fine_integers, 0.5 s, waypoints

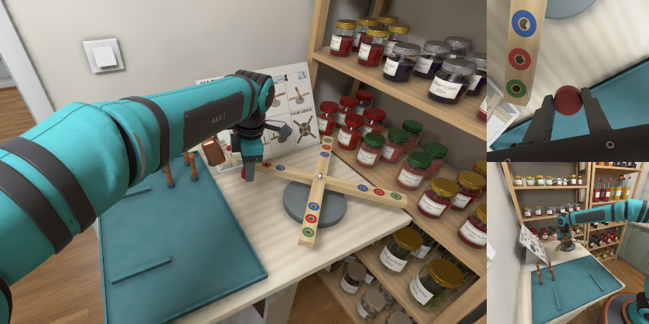R 441 521 125, -1 0 -100, -4 -100 0, 35. Base. Camera 329 -13 596, 14 77 -63, 98 -17 1
44082,52118,12472,-31367,559,114,3517,0,0,0

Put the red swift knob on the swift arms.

58679,49600,16282,-31261,-3017,86,2520,-2,-4,-1
